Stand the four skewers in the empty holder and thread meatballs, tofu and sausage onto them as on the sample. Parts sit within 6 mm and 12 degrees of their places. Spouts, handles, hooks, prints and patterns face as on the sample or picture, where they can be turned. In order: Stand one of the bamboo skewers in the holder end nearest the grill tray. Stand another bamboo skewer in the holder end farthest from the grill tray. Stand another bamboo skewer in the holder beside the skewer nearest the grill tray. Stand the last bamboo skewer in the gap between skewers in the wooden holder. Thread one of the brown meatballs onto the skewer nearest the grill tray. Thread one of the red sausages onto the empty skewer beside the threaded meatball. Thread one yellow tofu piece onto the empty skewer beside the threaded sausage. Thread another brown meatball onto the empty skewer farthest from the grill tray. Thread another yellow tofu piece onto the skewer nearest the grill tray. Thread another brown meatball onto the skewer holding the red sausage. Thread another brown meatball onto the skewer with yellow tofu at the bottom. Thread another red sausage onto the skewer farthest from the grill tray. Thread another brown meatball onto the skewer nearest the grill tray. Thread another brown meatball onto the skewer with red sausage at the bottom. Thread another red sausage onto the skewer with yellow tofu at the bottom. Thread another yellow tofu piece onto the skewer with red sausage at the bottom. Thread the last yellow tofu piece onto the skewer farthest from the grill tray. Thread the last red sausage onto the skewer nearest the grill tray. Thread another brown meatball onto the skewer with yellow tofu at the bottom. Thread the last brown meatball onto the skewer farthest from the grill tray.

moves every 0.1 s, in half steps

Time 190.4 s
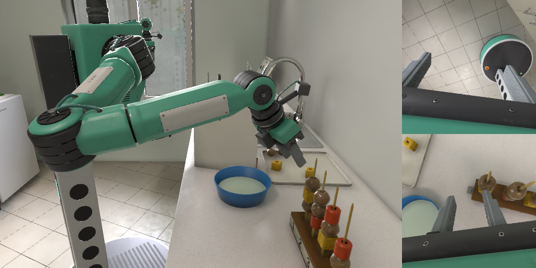C521 R557576404552582523541500409040e438548367 L422552675500600500555500417110e333518656

R536490623502450501500e589484492
R546502616500448500500e602480496
R556516608500446500500e613480503
R563532599502448501500e619478511
R565544592502454501500e618470516
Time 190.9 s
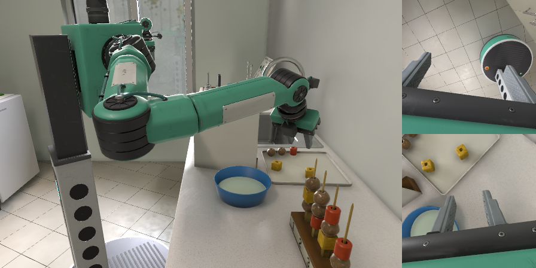C521 R572580434535582545578501438040e466543367 L422552675500600500555500417110e333518656

R562556587501460498500e616464524
R557564583501466498500e614460532
R554572578501470498500e614440538
R553576574501476498500e617432549
R551582573500478500500e621440565
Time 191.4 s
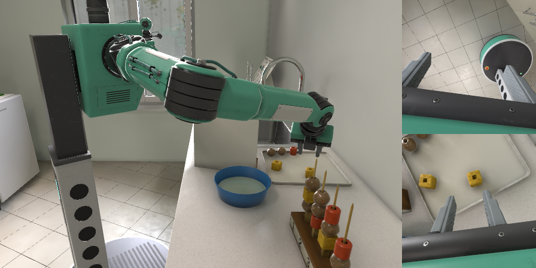C521 R587599456521582553593501463040e497529376 L422552675500600500555500417110e333518656

R546576568500480500500e611460573
R539564556501484498500e588484567 Le501500502
R526544536501490498500e555498550
R509520515e524502525
R499500502e506500508
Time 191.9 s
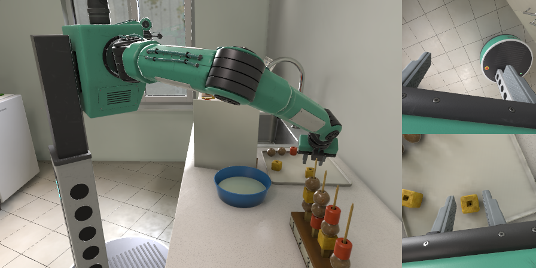C521 R595611466515582555596501473040e516524390 L422552675500600500555500417110e333519656

Re501500502
hold
hold
R500526500500500500497
R498550501500498500500
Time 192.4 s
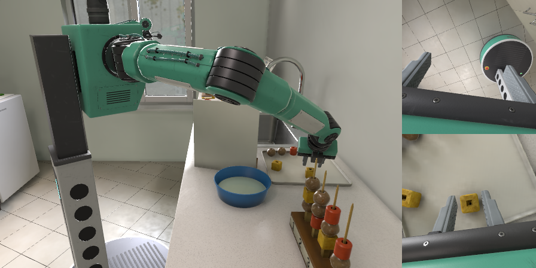C521 R595615466515582555596501473037e517524391 L422552675500600500555500417110e333518656

R496554501500498500497
R498540499
R498520499500500500497
R498506499
R497500497500500500497
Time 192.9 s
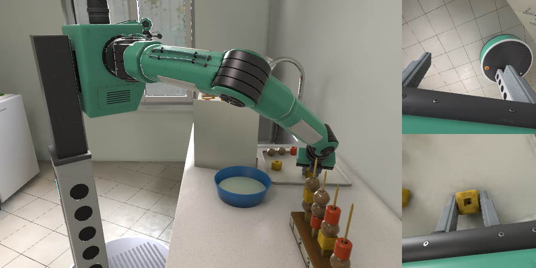C521 R595623467515582555596501473030e521526394 L422552675500600500555500417110e333518656

hold
hold
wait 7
R500466500
R499430498500502500497
R495404486500506500509
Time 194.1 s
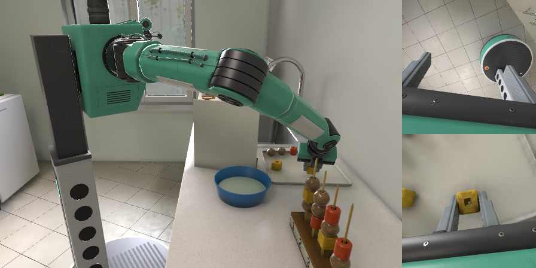C521 R595616466515582555596501473029e518525391 L422552675500600500555500417110e333518656

R492394469500510500500
R486396443500518500497
R482410421500526500509
R478420410500530500497
R477424405500532500500
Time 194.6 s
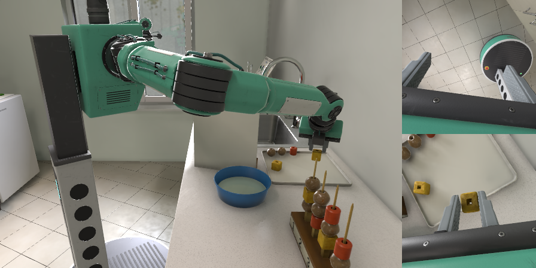C521 R591591450525582551589500455027e498527376 L422552675500600500555500417110e333518656

R474430404500532500500
R468436401500536500500
R471452420500530500500e434520476
R485478463e468512489
hold
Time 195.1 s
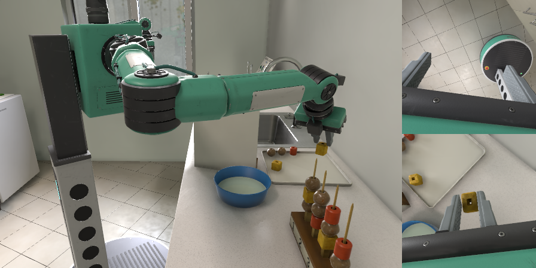C521 R585577429537582543575500434024e479531369 L422552675500600500555500417110e333518656

R501502502
hold
hold
hold
hold
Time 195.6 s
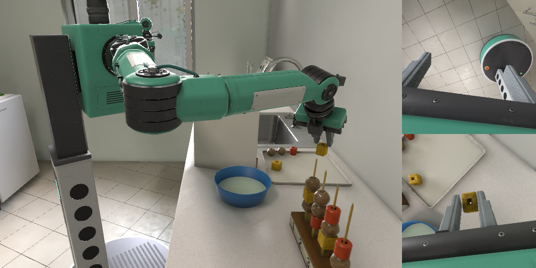C521 R585577430537582543576500434024e479531369 L422552675500600500555500417110e333518656

hold
hold
R491480485500510500500
R483462469500522500500
R477452461500528500500
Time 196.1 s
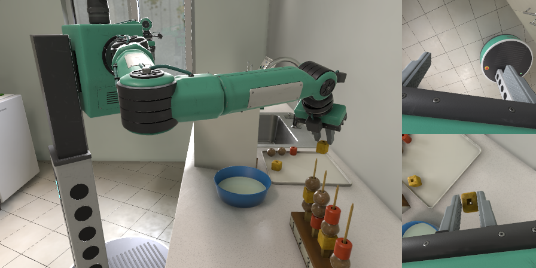C521 R584574427540582540570500429024e476531368 L422552675500600500555500417110e333518656

R475452460500528500500
R476456457500528500500e465510493
R475462452500528500500
R471468447500530500500
R466474439500532500500
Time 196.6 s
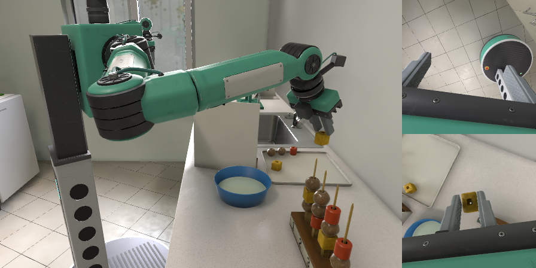C521 R578563415549582528549500413024e464533365 L422552675500600500555500417110e333518656

R461482436500532500500
R458488431500532500500e441510495
R459492429500532500500e441514497
R459498427500534500500
R457502429500532500500
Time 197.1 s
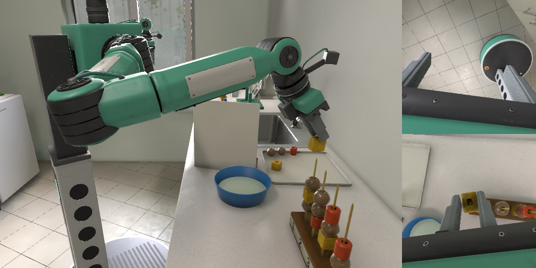C521 R567560397555582512520500402024e449534364 L422552675500600500555500417110e333518656

R457500429500532500500e442506501
R460500434500530500500
R465500443500526500500
R476500465
R491500487500504500500
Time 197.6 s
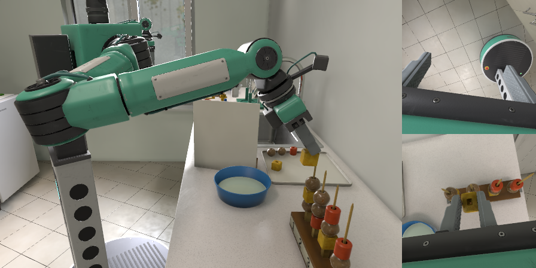C521 R558561381557582499497501400024e437535365 L422552675500600500555500417110e333518656

hold
hold
hold
hold
R515498498
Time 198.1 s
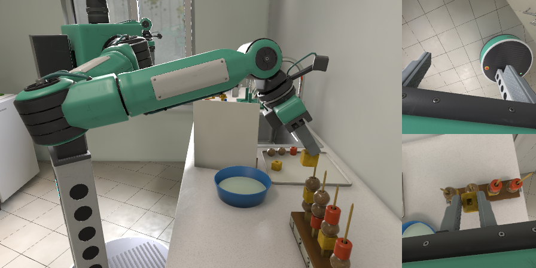C521 R558561381557582499497501400024e437535365 L422552675500600500555500417110e333518656

R536500497
R544502497e542500497
R540504498
R523510498
R506514500
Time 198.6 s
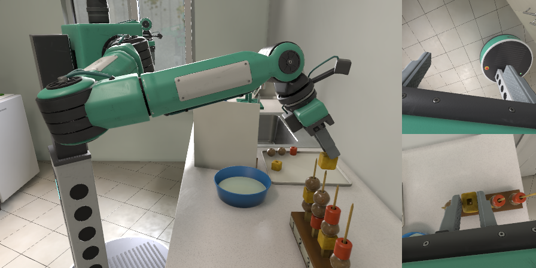C521 R568563381556583499497501400024e446534364 L422552675500600500555500417110e333518656

R497514497
R496516499
R496520499
R498520499
hold
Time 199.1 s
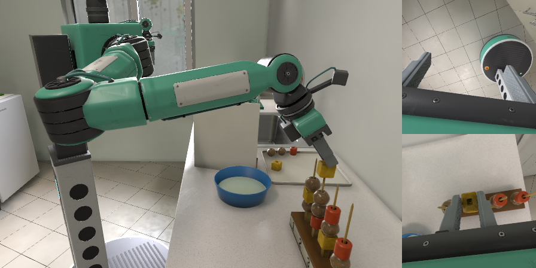C521 R568568381557582499497500400024e445534364 L422552675500600500555500417110e333518656

R498504499
hold
hold
R498498499500502500513
hold
hold
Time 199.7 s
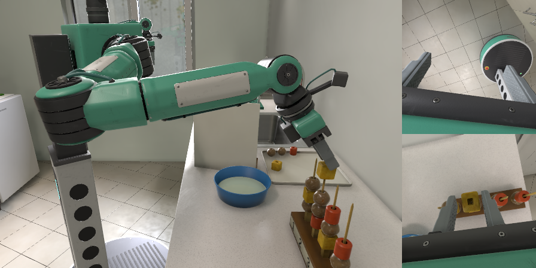C521 R568568381557582498496500400037e445534364 L422552675500600500555500417110e333518656

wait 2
R501492498
R503484497501500498476e508502500
Re502508501
hold
R498498499
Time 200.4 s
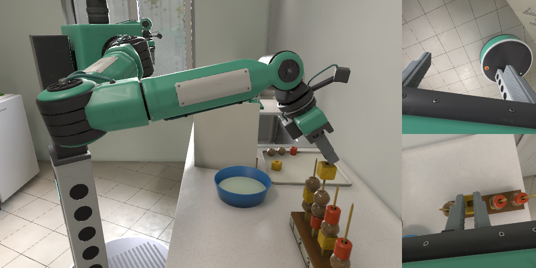C521 R568566381557582498496501400013e446535364 L422552675500600500555500417110e333518656

R498502499
R498512499
R498526499
R499534498
R499538498
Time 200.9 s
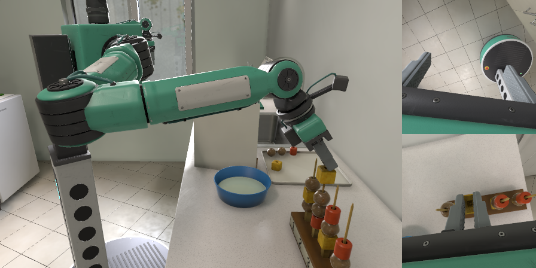C521 R569571381557582498496501400013e446535364 L422552675500600500555500417110e333518656

R497534497
R497528497
R498514499e502506501
R498504499e504506501
Re504502501
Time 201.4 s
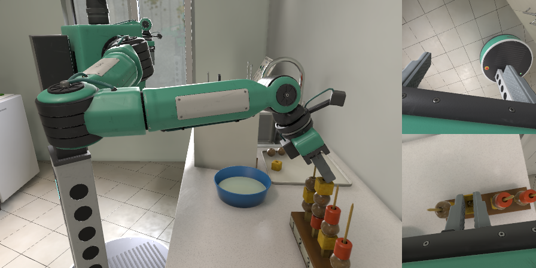C521 R568577380557582498496501400013e445536365 L422552675500600500555500417110e333518656

hold
R494496498
R473476499
R449458505500494500527e456498503
R432466530500474500500e443504506
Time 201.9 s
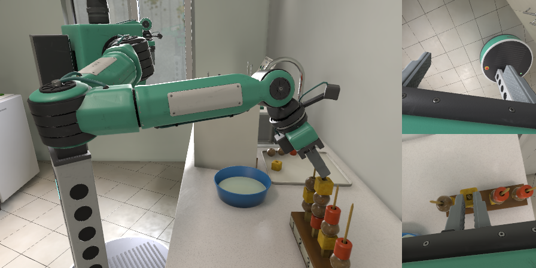C521 R564572381557582499497501400022e440536365 L422552675500600500555500417110e333518656

R431488558500452500500e446512509
R445510576500438500500e463518509
R463524587500430500500e488518505
R481534594500428500500e518518501
R496534600502428501500e544518497
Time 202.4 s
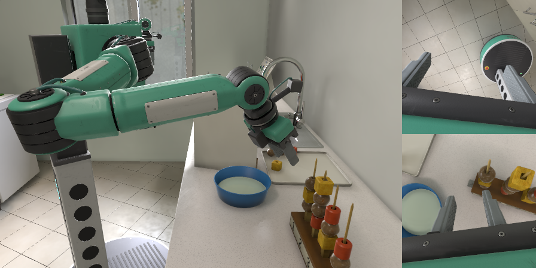C521 R551574398551582525544500410040e433540366 L422552675500600500555500417110e333518656

R511534608502426501500e574512495
R520536611500428500500e596508496
R528536613500428500500e616500499
R531534611500428500500e627486504
R533534612500430500500e635478513
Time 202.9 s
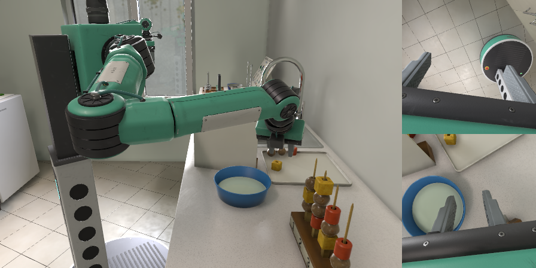C521 R557585431520582554593500464040e459540366 L422552675500600500555500417110e333518656

R531534610500430500500e644472526
R528536607500428500500e651464540
R524538604500428500500e650446552
R522540597501430498500e653434569
R517546591501430498500e646438588
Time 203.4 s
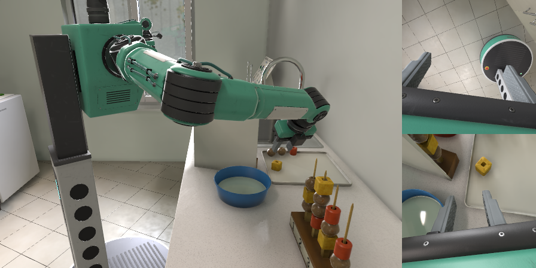C521 R565595459483582555596501528040e499528377 L422552675500600500555500417110e333518656

R512556590500428500500e642458606 Le501500502
R507560583500432500500
R503556569500440500500
R503542552501452498500
R499524527501472498500
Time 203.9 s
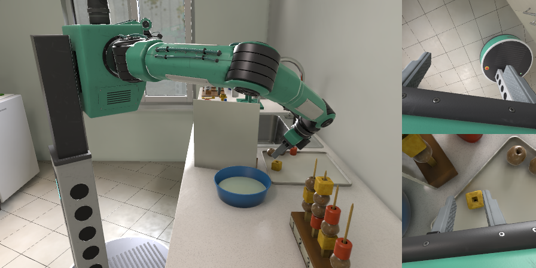C521 R568610479455582537565501576040e529523404 L422552676500600500555500417110e333518656

R498506508
hold
hold
hold
hold
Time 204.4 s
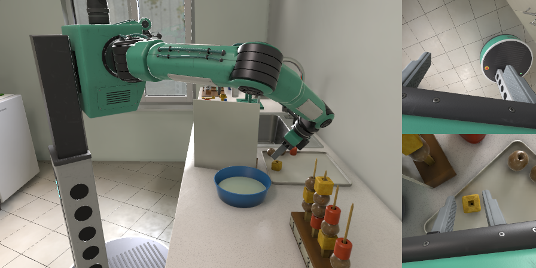C521 R567611480454582535561501579040e530523406 L422552675500600500555500417110e332518656

R498526499500500500497
R499550498
R499552498
R498538499500500500497
R498522499
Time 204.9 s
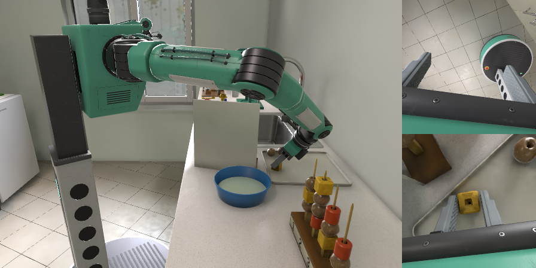C521 R567621480454582535561501579034e533526409 L422552675500600500555500417110e333518656

R498508499501500498497
R498500499
R499498498500500500497
hold
hold
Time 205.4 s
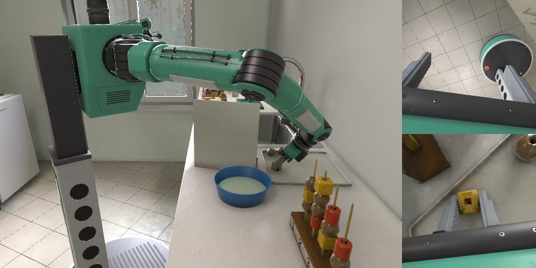C521 R567622480454582535561501579028e533527409 L422552675500600500555500417110e333518656

R498498499500500500497
hold
hold
hold
R498464499
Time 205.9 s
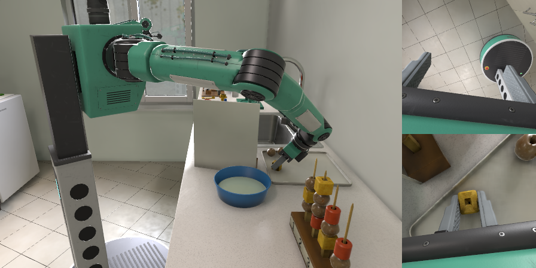C521 R567622480454582535561501579026e533527409 L422552675500600500555500417110e333518656

R497428495500504500500e486474476
R495402480500514500500e464468449
R490396460500528500500
R487406432500550500500
R484422413500564500500
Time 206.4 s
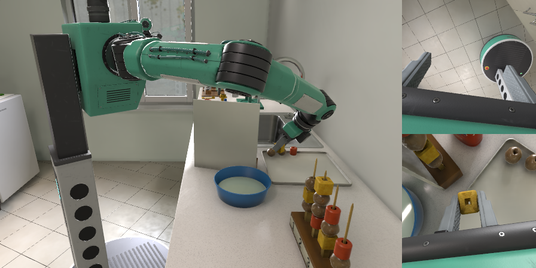C521 R566599472463582543577501564026e519522392 L422553675500600500555500417110e332517656

R482432402502570501500e366536396
R484432403502572501500e358548409
R485434401500572500500e360554428
R486432397500570500500e367544446
R487438393499566502500e382536463
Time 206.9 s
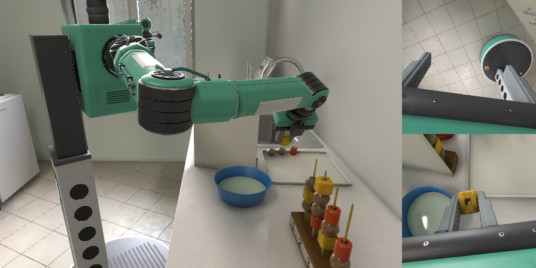C521 R562581446498582557600500503026e481533369 L422552675500600500555500417110e333518656

R488442387499564502500e391526473
R489446383500560500500e401522482
R489450377500556500500e408518488
R491458376500554500500e419512493
R492466374500556500500e431502496
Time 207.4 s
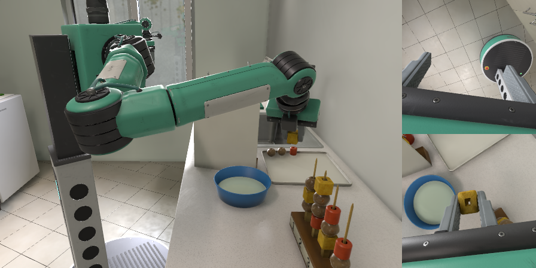C521 R560567414528582550587500450026e455539365 L422552675500600500555500417110e333518656

R495474370500558500500e436498498
R495482368500562500500e438500500
R496492365500566500500e444496502
R496502365500568500500e454494502
R495508362498570499500e460490502
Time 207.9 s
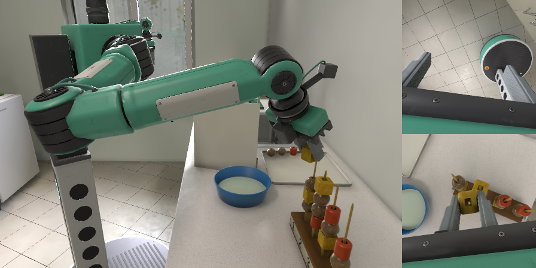C521 R559564382549582529550501413026e439538365 L422552675500600500555500417110e333518656

R496508365498570499500e471484501
R496508383498560499500e484486500
R496508406498550499500e492490500
R497504448498528499500
R500500484500510500500
